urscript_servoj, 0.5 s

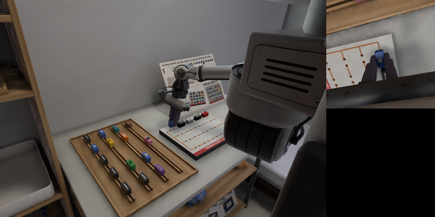R joints 79 94 -99 106 -78 75 -65, 676 -173 64, 1 20 -98, 100 0 1, 17. Torso joints 601. Base. Camera 96 345 522, 70 -56 -45, -61 -79 2
servoj([1.3845, 1.6350, -1.7197, 1.8571, -1.3639, 1.3155, -1.1421])
rq_move(216)
set_torso([0.601])
set_base([0.000, 0.000, 0.0000])

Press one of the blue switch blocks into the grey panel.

servoj([1.3842, 1.6206, -1.7377, 1.8549, -1.3818, 1.3027, -1.1453])
rq_move(255)
set_base([0.000, 0.000, -0.0001])
